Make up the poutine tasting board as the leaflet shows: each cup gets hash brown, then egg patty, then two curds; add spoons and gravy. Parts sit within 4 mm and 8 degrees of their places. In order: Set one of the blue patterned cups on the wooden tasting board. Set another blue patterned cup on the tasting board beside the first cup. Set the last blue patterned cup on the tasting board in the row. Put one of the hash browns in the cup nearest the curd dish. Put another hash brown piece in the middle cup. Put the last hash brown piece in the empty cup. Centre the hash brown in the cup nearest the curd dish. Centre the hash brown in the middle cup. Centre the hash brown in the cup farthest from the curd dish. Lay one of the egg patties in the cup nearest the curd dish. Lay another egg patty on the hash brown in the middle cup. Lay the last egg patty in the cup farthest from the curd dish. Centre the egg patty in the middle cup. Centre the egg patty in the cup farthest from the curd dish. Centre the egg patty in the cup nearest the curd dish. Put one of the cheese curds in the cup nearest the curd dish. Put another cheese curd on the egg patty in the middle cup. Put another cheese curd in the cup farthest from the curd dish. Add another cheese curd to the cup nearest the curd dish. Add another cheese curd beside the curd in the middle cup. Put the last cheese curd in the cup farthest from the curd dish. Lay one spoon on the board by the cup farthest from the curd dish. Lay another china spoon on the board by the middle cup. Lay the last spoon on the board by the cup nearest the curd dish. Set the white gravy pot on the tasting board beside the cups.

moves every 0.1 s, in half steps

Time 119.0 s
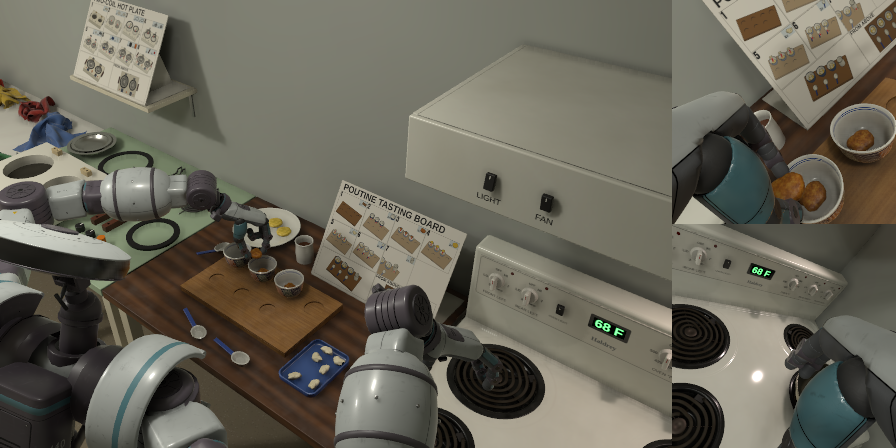C535 R549727448500600500597500524119t521486652i530630654m506630655e496710336 L439780619506599490411500454013t522466654i523419655m509445586e298724591

L425496564501446502500e448486486
L444498550501460502500e464486490
L464498533501474502500
L484498517501486502500
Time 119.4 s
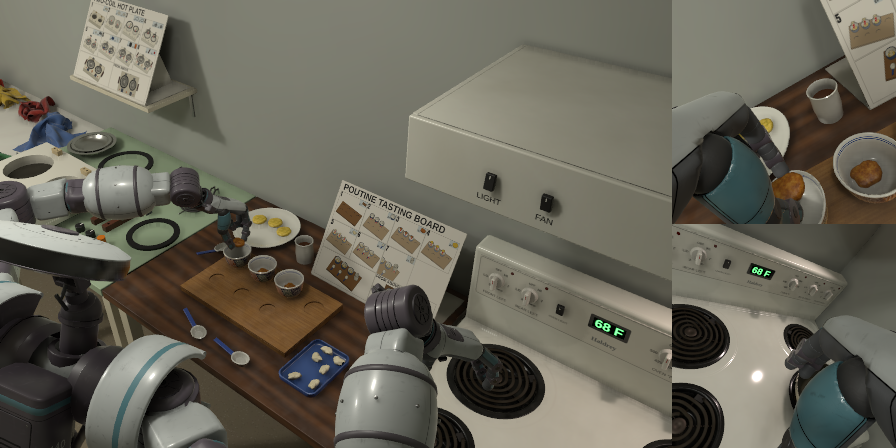C535 R549726448500600500597500524119t521486652i530630654m506630655e496711336 L423779631509599492434500425013t522466654i523419655m509445586e289722589

L495500506
hold
hold
L500514500502496506500
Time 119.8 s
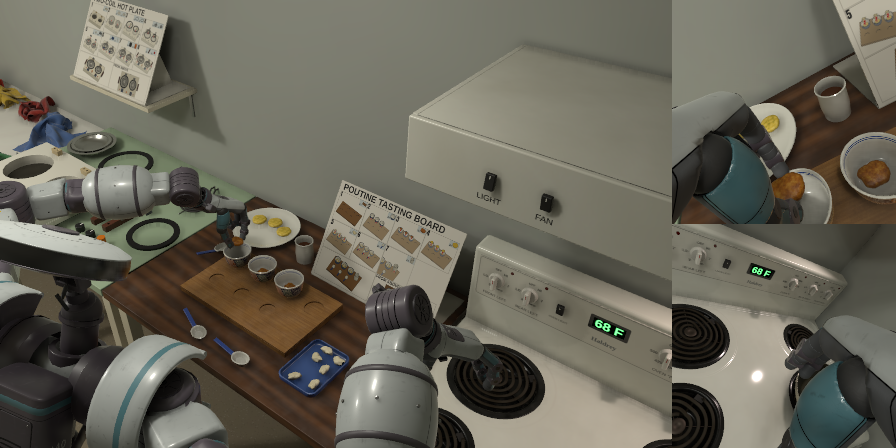C535 R549727448500600500597500524119t521486652i530630654m506630655e496711336 L423779632509599493436500423013t522466654i523419655m509445586e289722589

L500528500501494510500
L500534500501494512500
L500532500501494510500
L500524500
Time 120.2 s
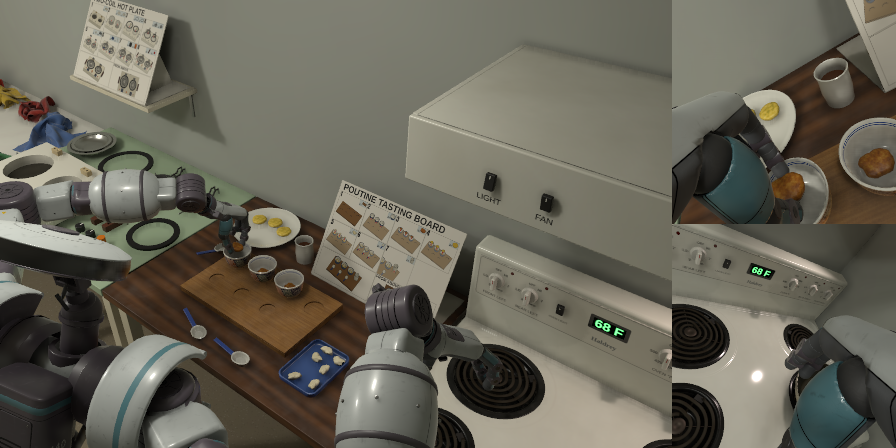C535 R549727448500600500597500524119t521486652i530630654m506630655e496711336 L422785632502600494439496421013t522466654i523419655m509445586e293724590

L500518500
L500508500
hold
hold
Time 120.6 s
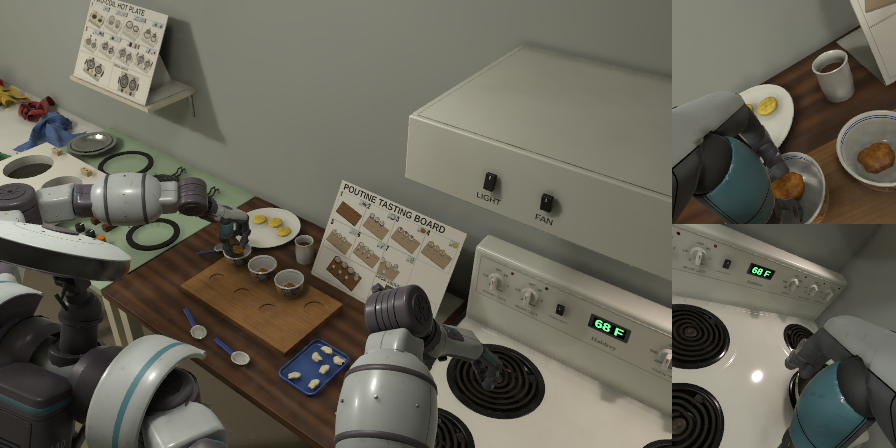C535 R549726448500600500597500524119t521486652i530630654m506630655e496711336 L422787632501600494440496420013t522466654i523419655m509445586e293725590

hold
L500500500t500498499i500502500
Lt499500500i500501500
Lt500501500i500499500
Lt500501500
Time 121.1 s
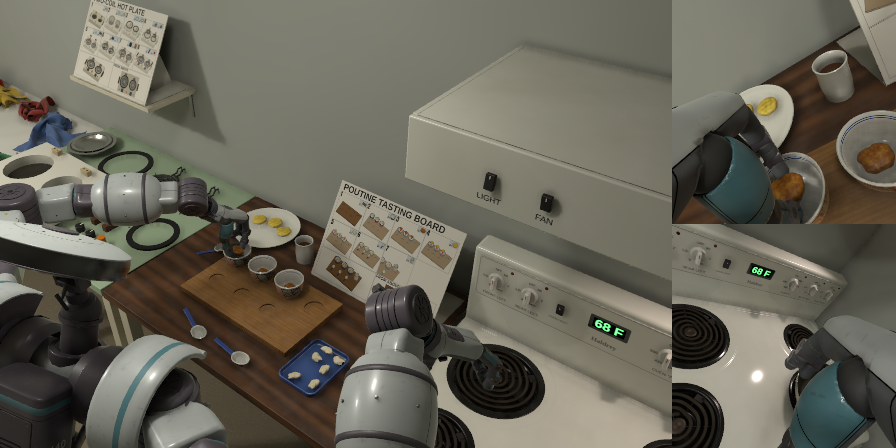C535 R549727448500600500597500524119t521486652i530630654m506630655e496711336 L422787632501600494440496420015t521467654i523418655m509446586e293725590

Lt501501500i500499500
Lt501501500i500498500
Lt500503500i499497500
Lt500503500m500500501
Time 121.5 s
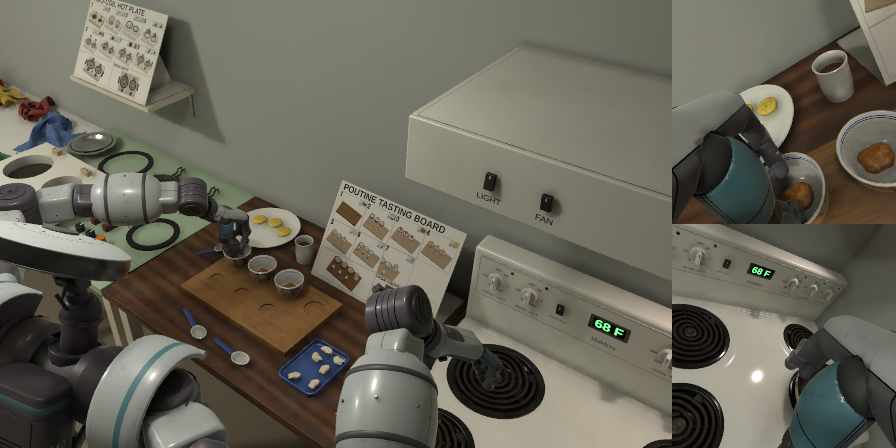C535 R549727448500600500597500524119t521486652i530630654m506630655e496711336 L422787632501600494440496420017t522468654i523416655m509446586e293725590

Lm500500502
Lt500504500
hold
Lt500504500i500498500
L500500500t500505500
L500496500
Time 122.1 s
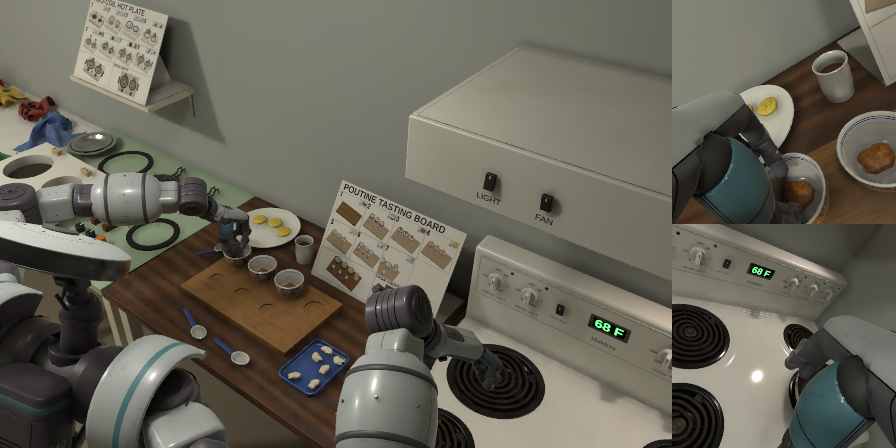C535 R549727448500600500597500524119t521486652i530630654m506630655e496711336 L422787632501600494440496420018t522469653i523416654m509446588e293725590

L500484500e500486500
L500464500t499505501i499497500e500476500
L509438495t499501500m500500505e511470503
L526418488502502501500t500496500i500502500m500500504e523466506
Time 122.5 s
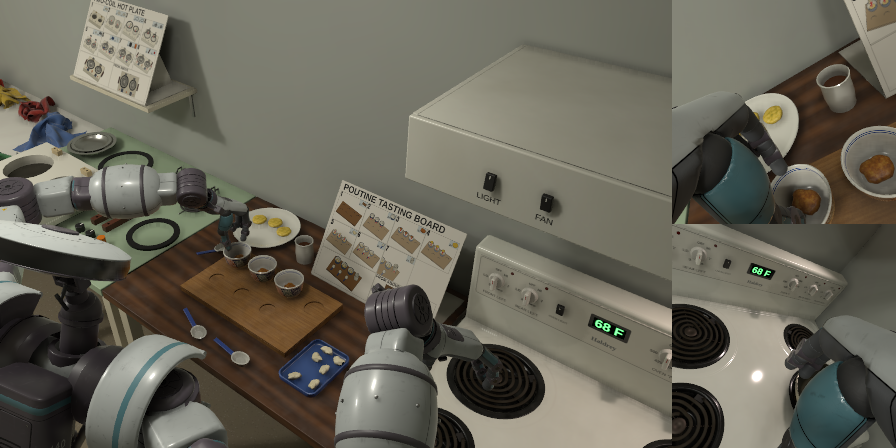C535 R549726448500600500597500524119t521486652i530630654m506630655e496711336 L424778632501600494440496420024t521474653i522413654m509446590e293721590

L549410482507504502500t500496500i500500501m500500504e540458509
L569422474507506502500t500496500i500501500e560456512
L569442474507506502500t500499500
L553462481507506502500
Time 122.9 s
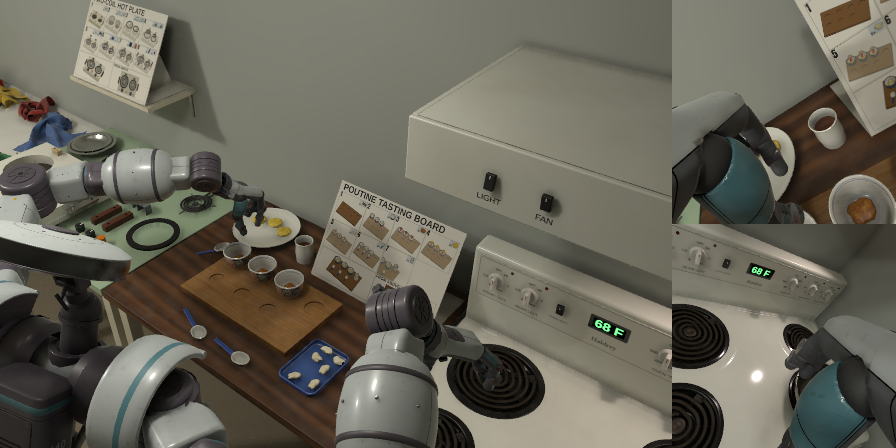C535 R549727448500600500597500524119t521486652i530630654m506630655e496710336 L437763627499600499436499423019t521469653i522414655m509446592e304712592

L528480490
L510492497
hold
hold
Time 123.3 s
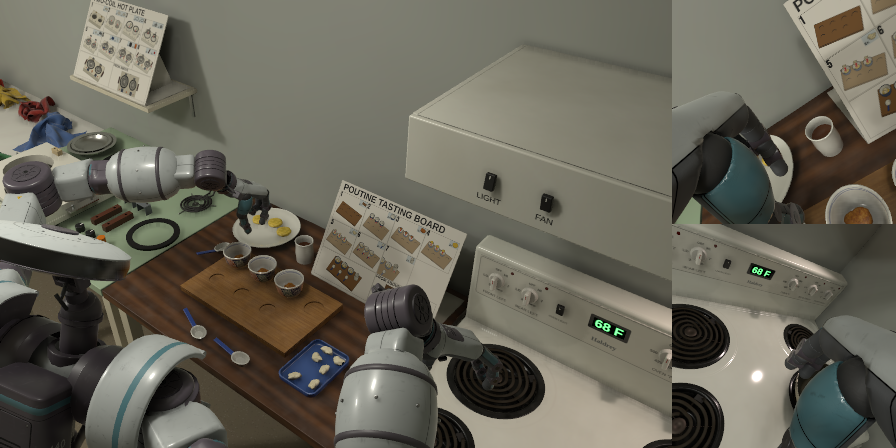C535 R549726448500600500597500524119t521486652i530630654m506630655e496710336 L439761626499600500436500423019t521470653i522414654m509446592e307711593

hold
L518508491499508498500t500504500i499496500
L536518481499516496500t500508500i499493500
L564534469497528497500t500511500i499490500e540522507
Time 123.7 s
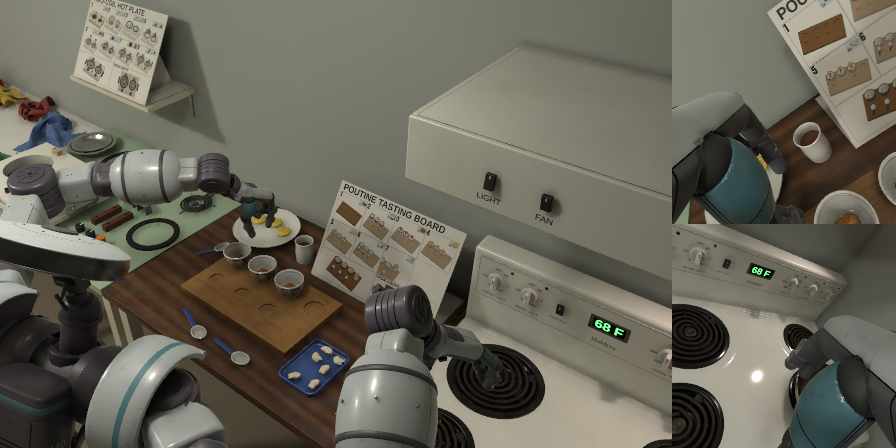C535 R549726448500600500597500524119t521486652i530630654m506630655e496710336 L444763623501600500430500429026t521475653i522409655m509446592e309713593

L584546459494536495500t500511500i499489500e557528509
L600556450493544496500t500511500i500489500e571538508
L606556448492546494500t500512500i500488500e581546506
L604556449492544494500t500512500i500489500e586548502
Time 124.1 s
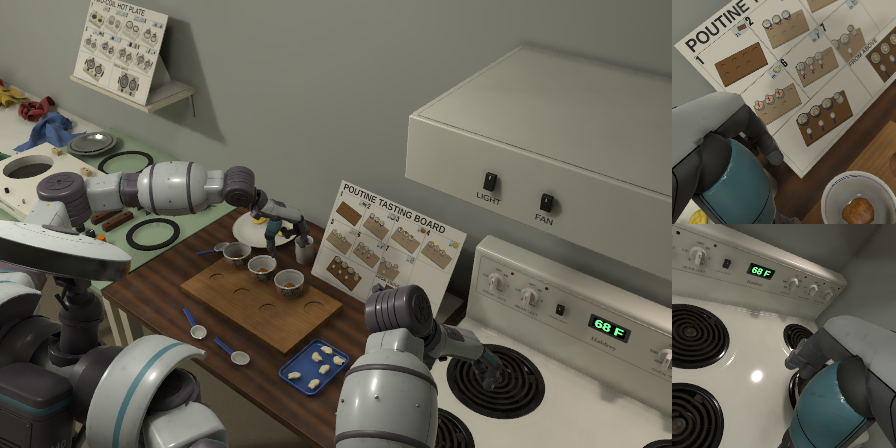C535 R549726448500600500597500524119t521486652i530630654m506630655e496711336 L466775613502600494411499455047t521488653i521395655m509446592e324720595

L593550454494540493500t500512500i500489500e579546498
L569538463494530495500t500512500i500489500
L545524476497520497500i500492500
L522510489498510499500
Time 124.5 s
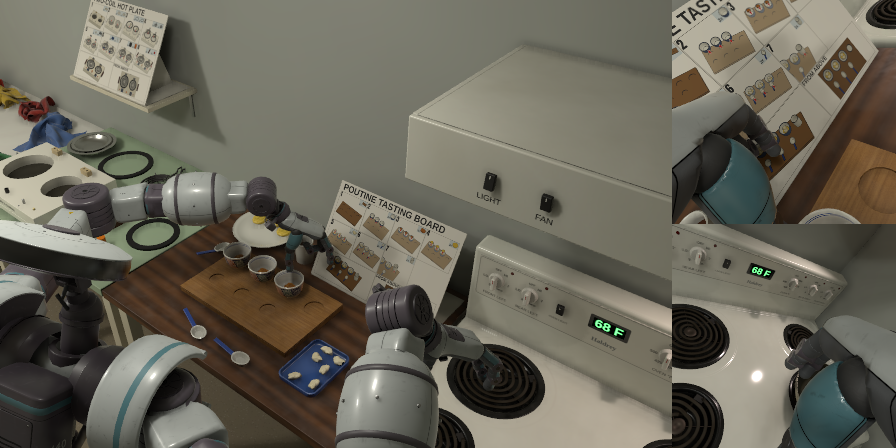C535 R549727448500600500597500524119t521486652i530630654m506630655e496710336 L479782606502599490403499474067t521502653i521383655m509446592e338728594

L505504496
hold
hold
L501512502499500498500
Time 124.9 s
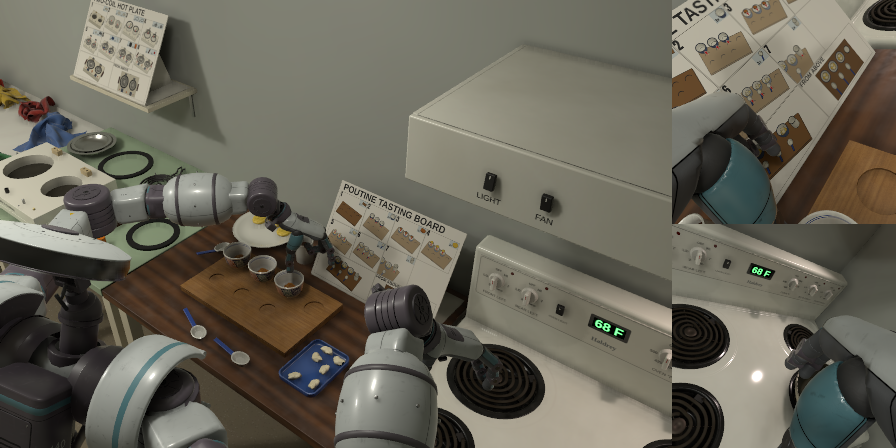C535 R549726448500600500597500524119t521486652i530630654m506630655e496710336 L479782606503599490403500474068t521502653i521382655m509446592e339728594

L501524502
L501532502
L501532502
L500530500
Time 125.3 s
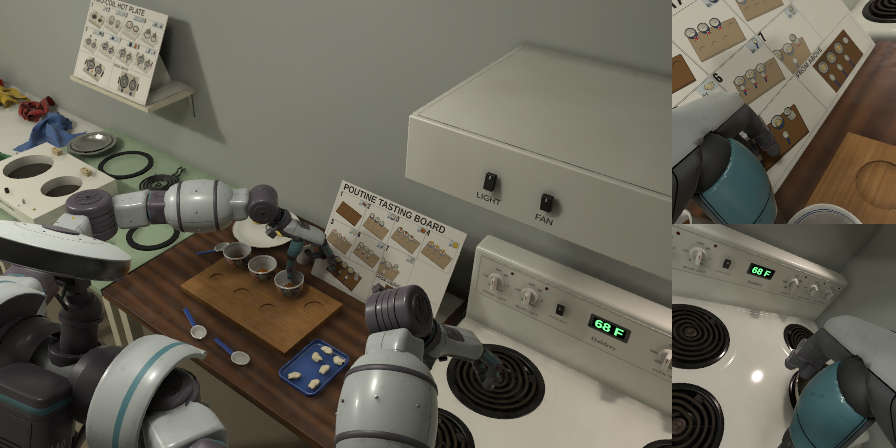C535 R549727448500600500597500524119t521486652i530630654m506630655e496711336 L479789607503599489403500474068t521502653i521382655m509446592e339732594

L500526500e502506499
hold
L500504500
hold
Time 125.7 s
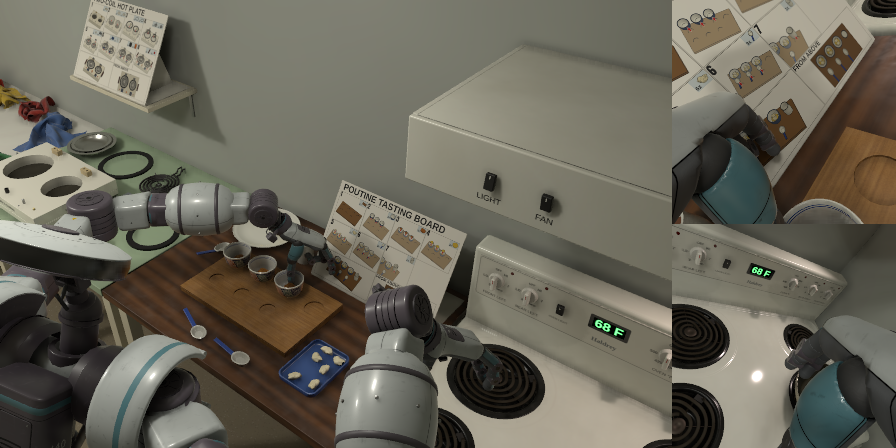C535 R549727448500600500597500524119t521486652i530630654m506630655e496710336 L479791606503599489403500474068t521502653i521382655m509446592e339733594

hold
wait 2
L502504499
hold
L500506500
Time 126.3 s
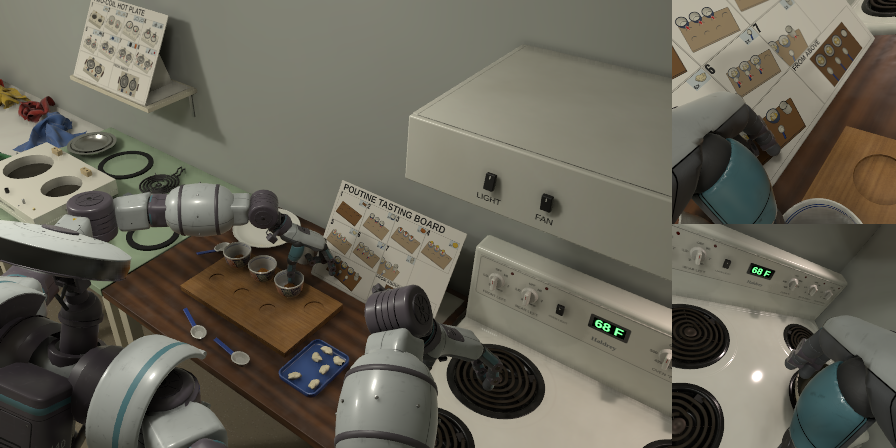C535 R549727448500600500597500524119t521486652i530630654m506630655e496710336 L480792606503599489403500474068t521502653i521382655m509446592e339733594

hold
L498504501
L500504500
L500506500
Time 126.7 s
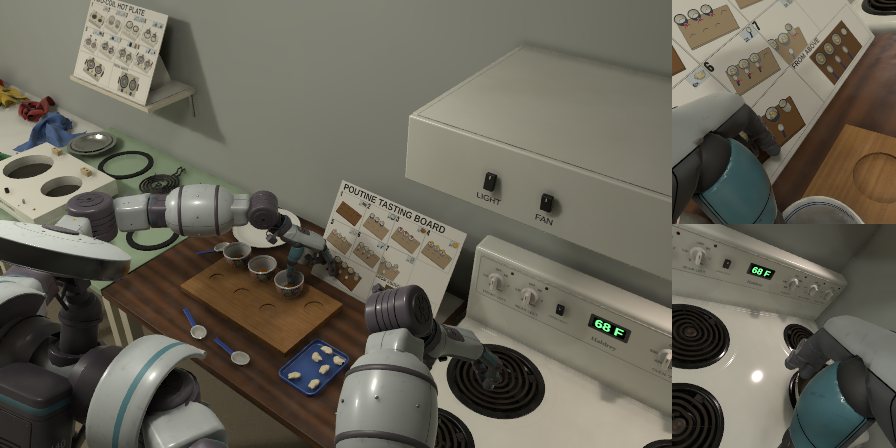C535 R549726448500600500597500524119t521486652i530630654m506630655e496710336 L479793606503599489403500474068t521502653i521382655m509446592e339734594

L500504500
L500504500
L500500500
hold
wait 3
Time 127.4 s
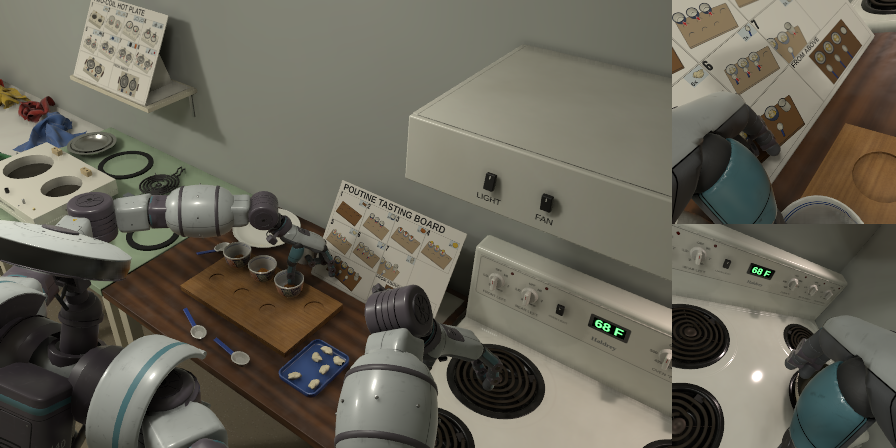C535 R549727448500600500597500524119t521486652i530630654m506630655e496710336 L479793606503599489403500474068t521502653i521382655m509446592e339734594

hold
L499500498
L498502494
L496502493t501500500
L496502493
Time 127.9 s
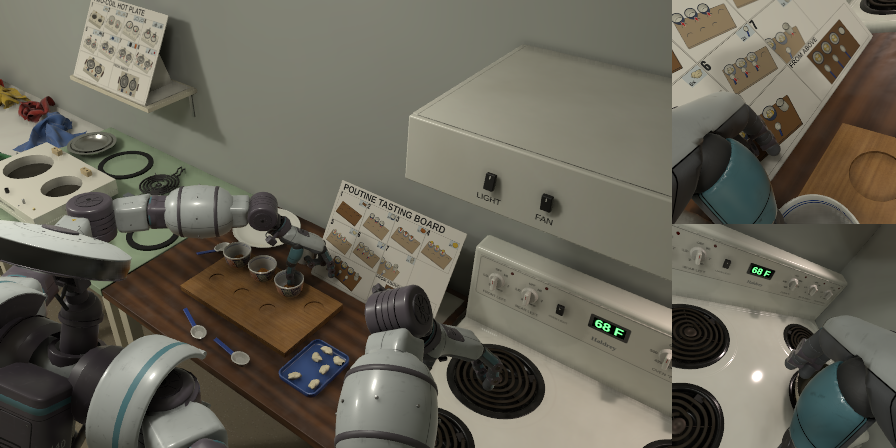C535 R549727448500600500597500524119t521486652i530630654m506630655e496710336 L479793605503599489403500474068t521502653i521382655m509446592e339734594

L496500495
L498500494
hold
L500498500
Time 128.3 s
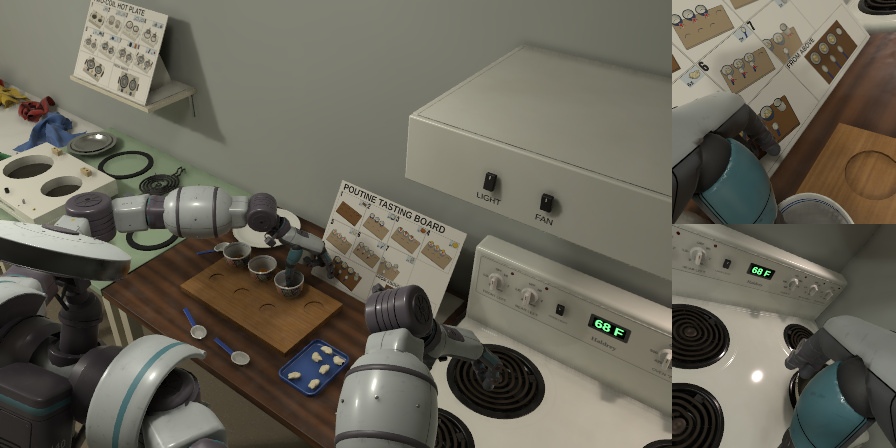C535 R549727448500600500597500524119t521486652i530630654m506630655e496710336 L478793604503599489403500474068t522503653i521382655m509446592e338734594

L500484500t500499500
L500468500
L500456500
L500454500
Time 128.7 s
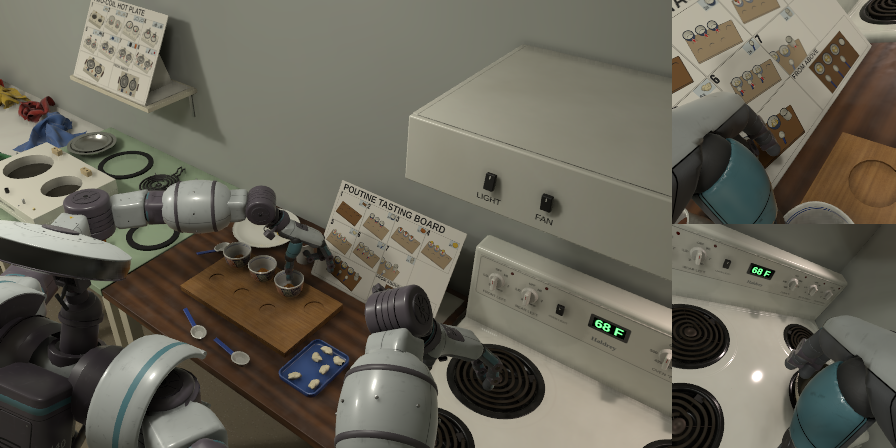C535 R549726448500600500597500524119t521486652i530630654m506630655e496710336 L478786605503599489403500474067t522502653i521382655m509446592e338732594

L500470500t500501500
L500490500
hold
hold
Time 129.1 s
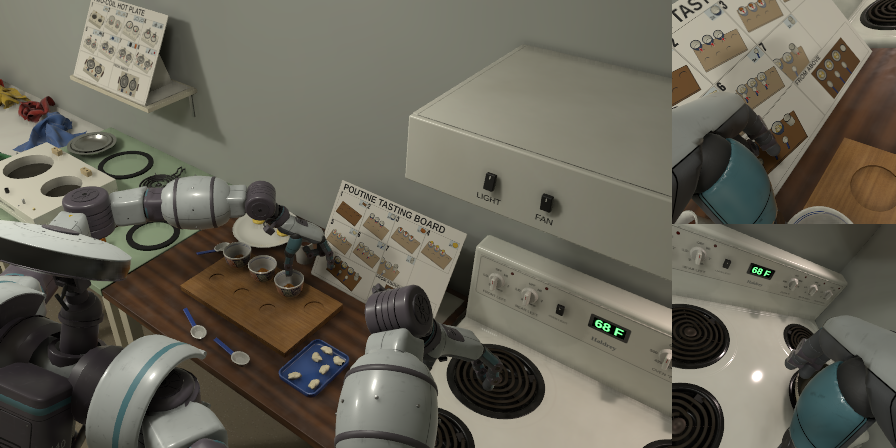C535 R549727448500600500597500524119t521486652i530630654m506630655e496710336 L478784605503599489403500474068t522503653i521382655m509446592e338730594

L500492500t500499500i500501500
L500482500t500495500i500505500e498484501
L498466501t500492500i500508500e496476501
L493454504500496500500t500490500i500510500e492472502
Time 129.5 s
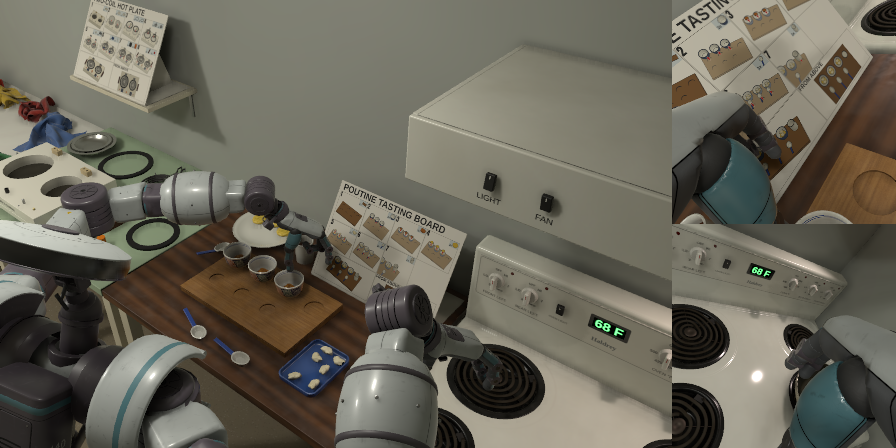C535 R549727448500600500597500524119t521486652i530630654m506630655e496710336 L478779605503599489403500474059t522497653i521388655m509446592e338727594

L473444514502488499500t500489500i500511500e474466503
L450440527504478501500t500489500i500511500e453458503
L425450543505468503500t499490500i500511500e430458502
L406466550506460505500t499491500i500511500e423464500
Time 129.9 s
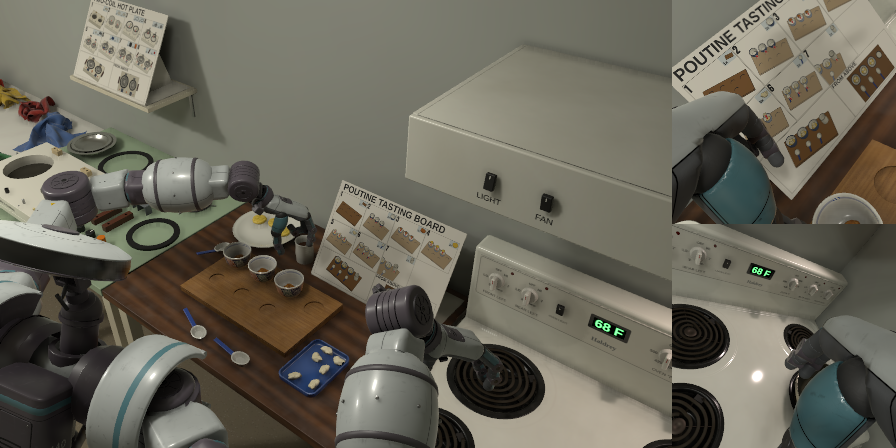C535 R549727448500600500597500524119t521486652i530630654m506630655e496710336 L466768611504600493410500456040t521484653i521402655m509446592e328719595

L400474556507456504500t500491500i501511500e420468496
L404474555507456504500t500491500i501511500e423470493
L412478548506460507500t500491500i500505500e440474493
L424482541504466507500t500495500i500502500e454476493
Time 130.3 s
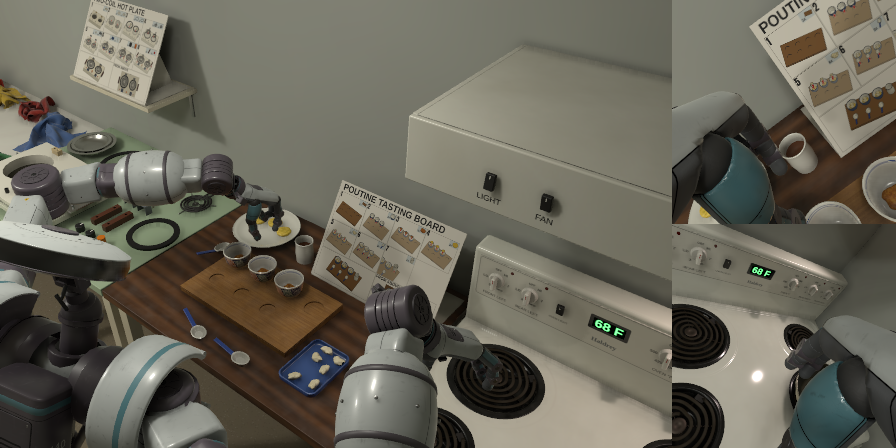C535 R549726448500600500597500524119t521486652i530630654m506630655e496711336 L446763622503600499428501431024t521474654i522413655m509446592e312714594

L445484533504476505500t500498499i500504499m500500499
L464490521501484504500i500502500m500500501
L484496511501492504500t500497500i500502500
Lt500499500m500500501
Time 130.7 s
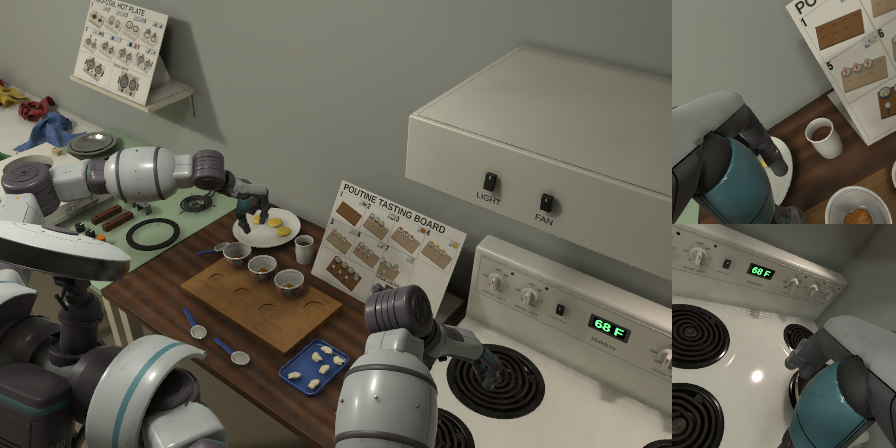C535 R549726448500600500597500524119t521486652i530630654m506630655e496711336 L439761626501600500436500423021t521472653i522414655m509446593e306711593

Lt500497500i500503499m500500497
L500500500500500500500t500499500i500501500m499500500
L500502500t500498500i500499500
L507514502499500498500t500506501i499491501m500500502
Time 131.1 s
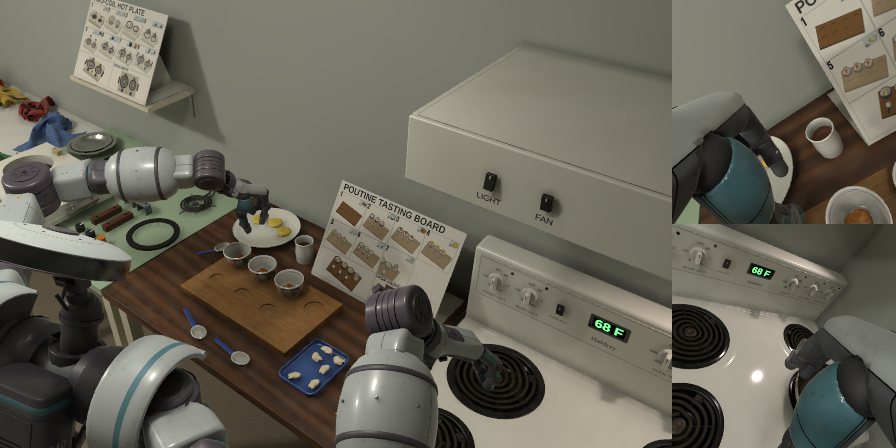C535 R549726448500600500597500524119t521486652i530630654m506630655e496711336 L439761626501600500436501423019t521470653i523415655m508446593e307711593

L516528506497500497500t500521501i499477501
L528548511494500495500t500531500i499469500
L539562514494500493500t500526499i499475499e524532505
L544572514493500492500t500515499i500487499e531538506
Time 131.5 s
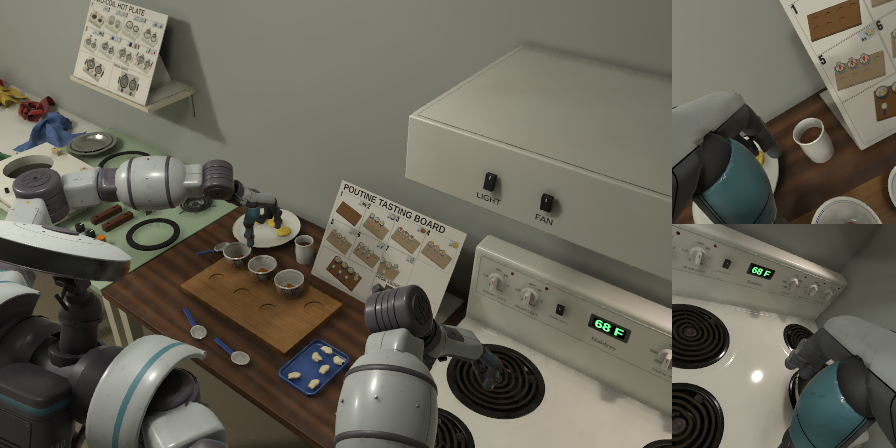C535 R549726448500600500597500524119t521486652i530630654m506630655e496711336 L446772629505600496436500423064t521499653i521384655m509446593e311717594

L539566514493500492500e528540504
L530552510496500493500e520534503
L519534507498500494500e511522501
L509516504
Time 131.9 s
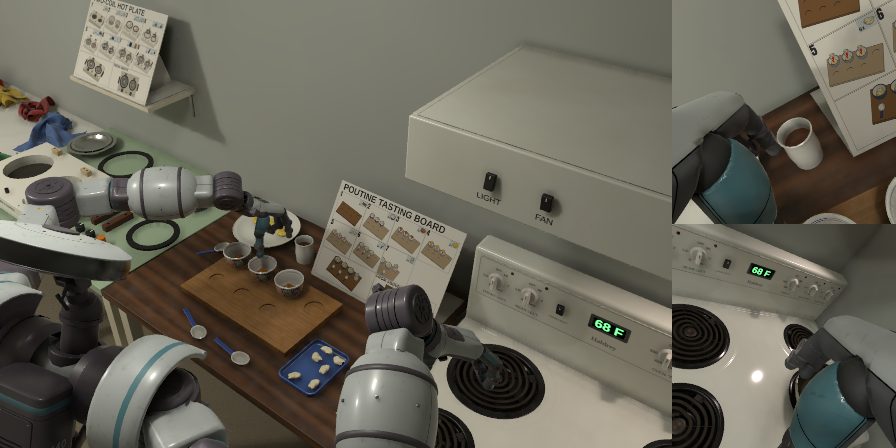C535 R549727448500600500597500524119t521486652i530630654m506630655e496711336 L452782631509599492436500424068t521502653i521382655m509446593e316723595

hold
hold
hold
L502512499
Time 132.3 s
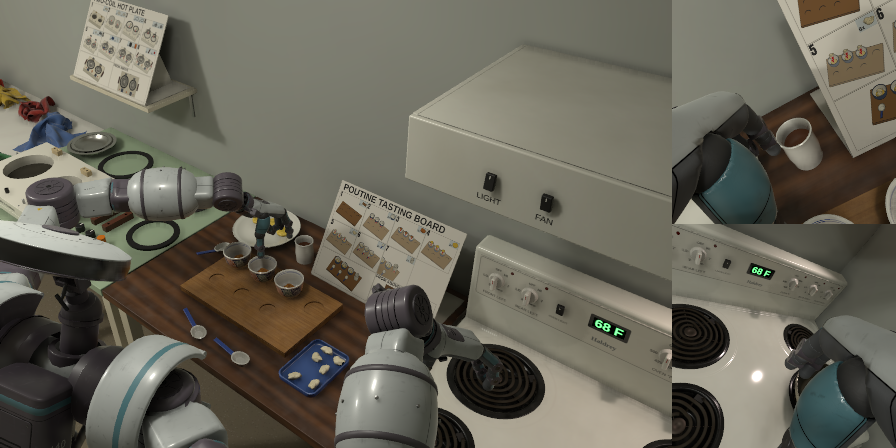C535 R549727448500600500597500524119t521486652i530630654m506630655e496711336 L452782631509599493436500424068t521502653i521382655m509446593e316724594

L502524499
L500532500
L501532502
L500532500
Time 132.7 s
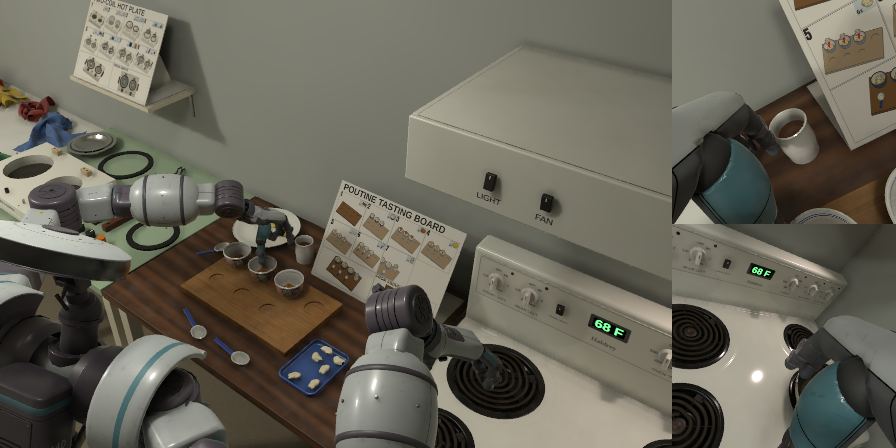C535 R549727448500600500597500524119t521486652i530630654m506630655e496711336 L452789631509599493436500424068t521502653i521382655m509446593e317727594

L499526498
L500514500
hold
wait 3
L500502500
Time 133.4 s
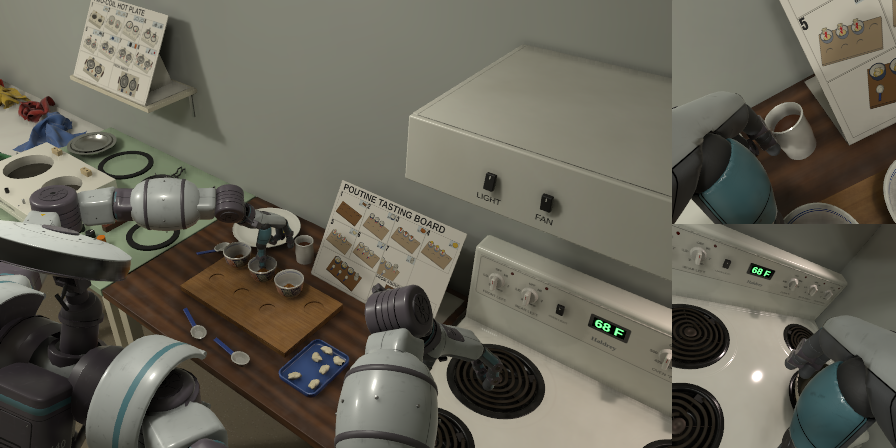C535 R549727448500600500597500524119t521486652i530630654m506630655e496711336 L452791631509599493436500424068t521502653i521382655m509446593e317729594

L500504500
L500506500
L500506500
hold
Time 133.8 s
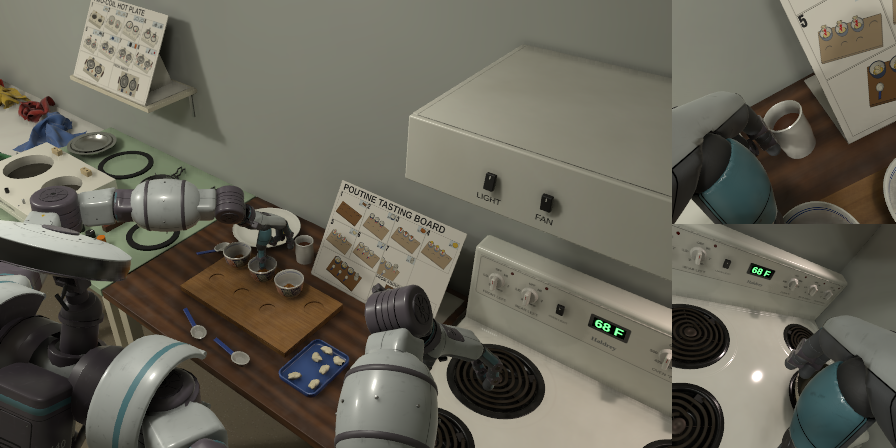C535 R549727448500600500597500524119t521486652i530630654m506630655e496711336 L452792631509599493436500424068t521502653i521382655m509446593e317730594

L500504500
L500504500
L499506498
L500504500e504494501
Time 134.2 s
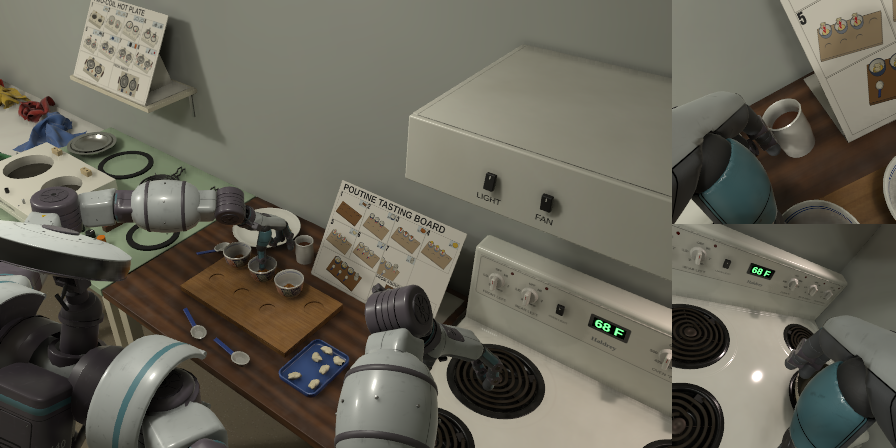C535 R549727448500600500597500524119t521486652i530630654m506630655e496711336 L452793631509599493436500424068t521502653i521382655m509446593e317730594

L500500500
Le500504500
hold
hold
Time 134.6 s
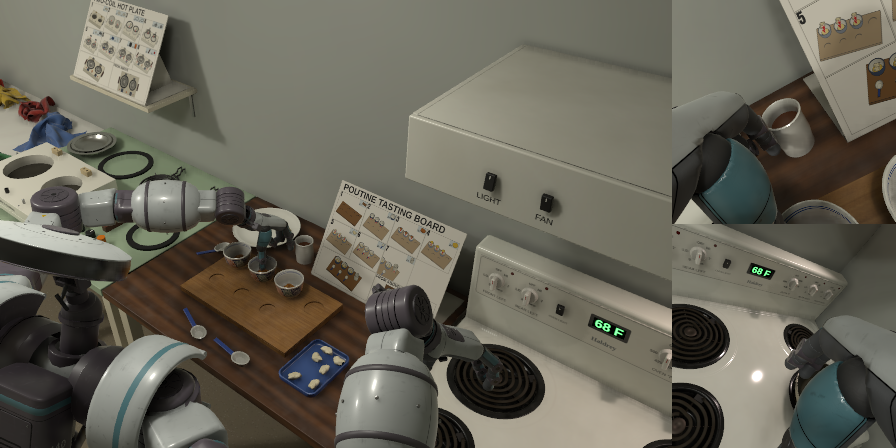C535 R549727448500600500597500524119t521486652i530630654m506630655e496711336 L452793631509599493436500424068t521503653i521382655m509446593e317730594

hold
hold
L499500498
L500502494
L500502492
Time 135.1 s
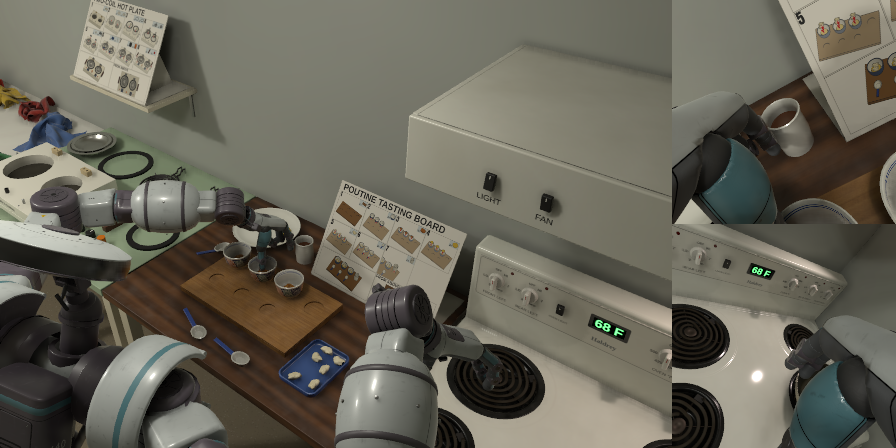C535 R549726448500600500597500524119t521486652i530630654m506630655e496711336 L452793630509599493436500423068t521503653i521382655m509446593e317730594

L500500494
L500500494
L500500494
hold
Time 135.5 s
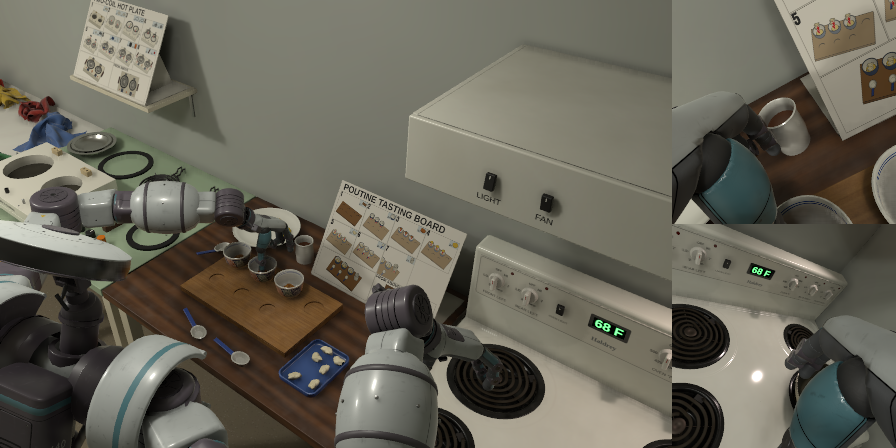C535 R549727448500600500597500524119t521486652i530630654m506630655e496711336 L452793629509599493436500424068t521502653i521382655m509446593e316730594

L500498500
L500484500t501499500
L500468500
L502456499
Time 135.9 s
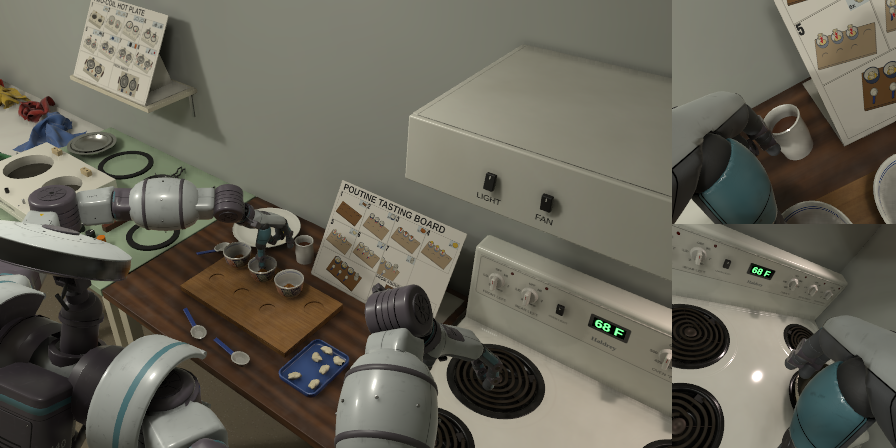C535 R549726448500600500597500524119t521486652i530630654m506630655e496711336 L452789629509599493436501423067t522502653i521382655m509446593e316729594

L500456500t500501500
L500470500
L500488500
hold
hold
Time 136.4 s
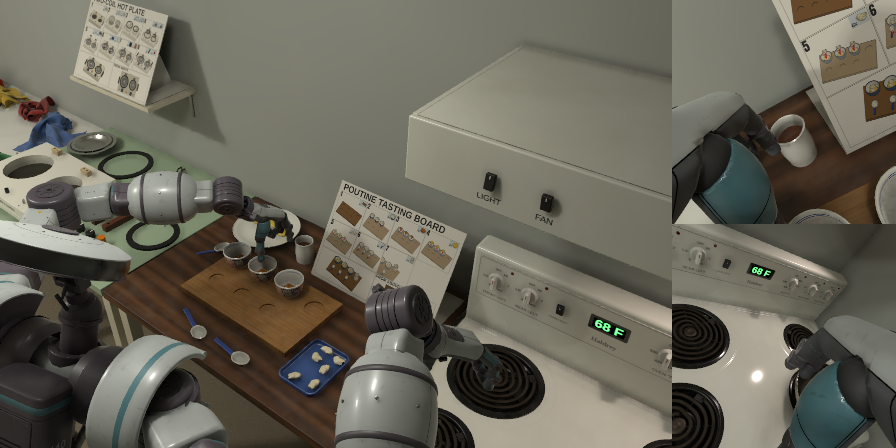C535 R549727448500600500597500524119t521486652i530630654m506630655e496711336 L452784629509599493436500424068t522503653i521382655m509446593e316726594

L500492500t500496500i500503500
L500482500t500492500i500506500
L500470500t500490500i500509500e504478501
L496458499501500502500t500489500i500510500
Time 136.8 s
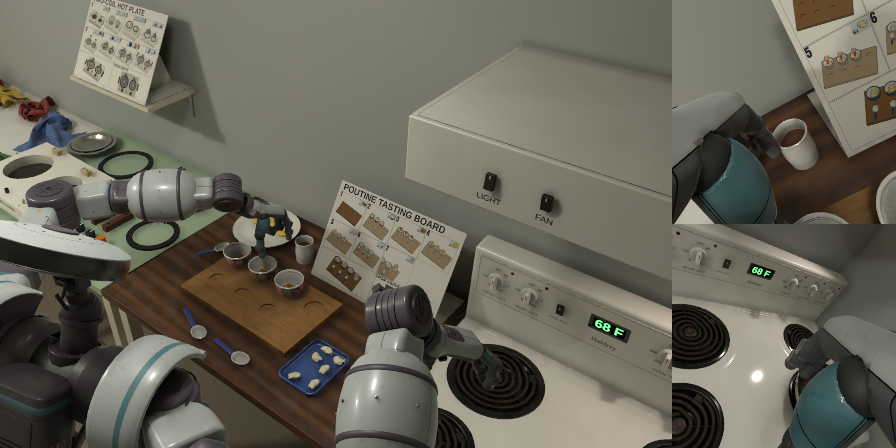C535 R549726448500600500597500524119t521486652i530630654m506630655e496711336 L452780629509599493436500423059t522496653i522388655m509446593e316724594

L482438497504500505500t500489500i500511500
L469428492504500507500t500489500i500511500
L456432492507500508500t500490500i500511500e467454495
L450444492507500510500t499490500i500511500
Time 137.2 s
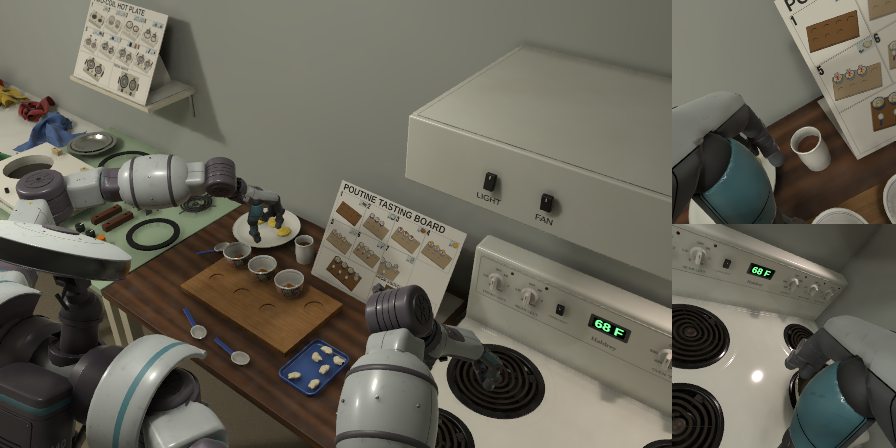C535 R549727448500600500597500524119t521486652i530630654m506630655e496711336 L446767628505600496436501423039t522483653i522401655m509446593e312716594

L458462491507500510500t500491500i501511500
L472476496504500507500t500491500i501511500
L487492498t500491500i500506500
Lt500501500i500502500
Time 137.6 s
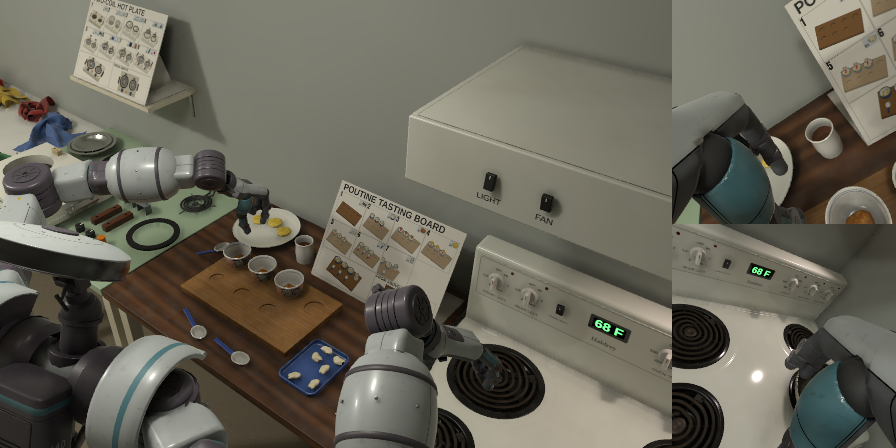C535 R549726448500600500597500524119t521486652i530630654m506630655e496711336 L439761626500600500436500423022t521472653i522414655m509446593e307712593

Lt500499499i500505499m500500497
Lt500499500i500501500m499500500
L500500500t500501500i500496500
L507512502t500505500i499491500m500500502
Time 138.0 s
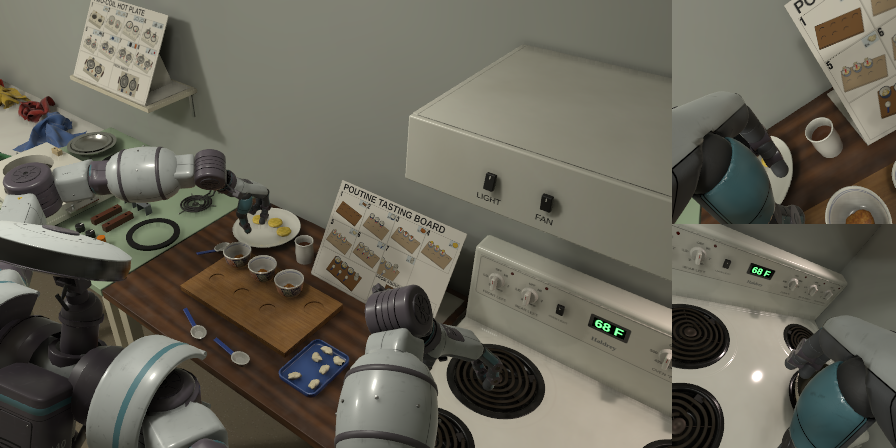C535 R549726448500600500597500524119t521486652i530630654m506630655e496711336 L439761626500600500436500423021t521472653i523415655m508446592e307712593

L516528506497500497500t500509500i499489500
L528550509494500495500t500510500i499489500
L537564512494500493500t500511500i499489500e524534505
L541570513493500492500t500511500i500489500e526536505
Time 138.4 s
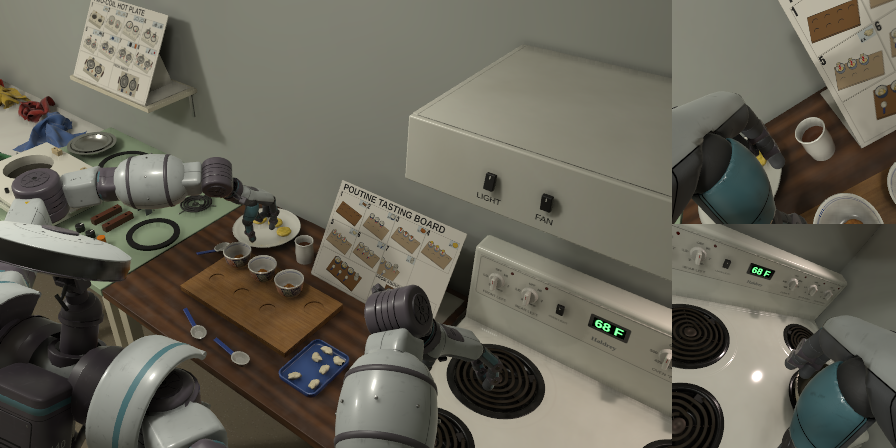C535 R549726448500600500597500524119t521486652i530630654m506630655e496711336 L445770628503600496436499423038t521482653i521401655m509446593e312717594

L539566512493500492500t500512500i500489500e524540503
L529550508496500493500t500512500i500489500e521534502
L519534507498500494500t500512500i500489500e511522501
L509514504t500509500i500491500
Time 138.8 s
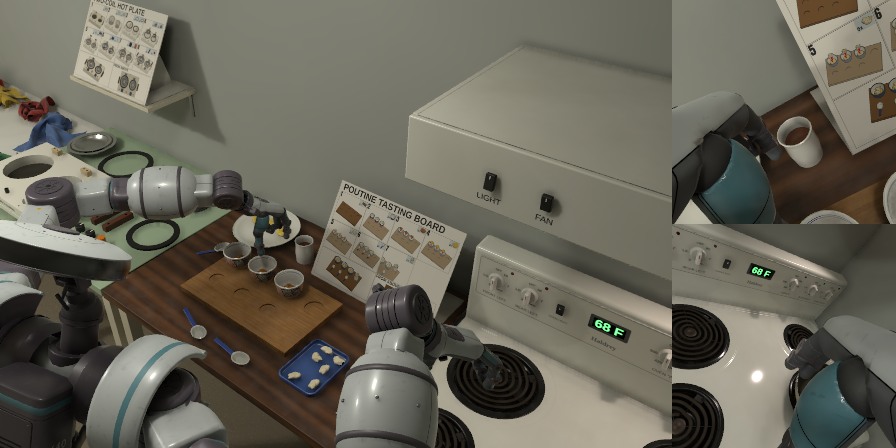C535 R549727448500600500597500524119t521486652i530630654m506630655e496711336 L451781630507599493436499424060t521497653i521387655m509446593e316724595

hold
L500498500
hold
hold
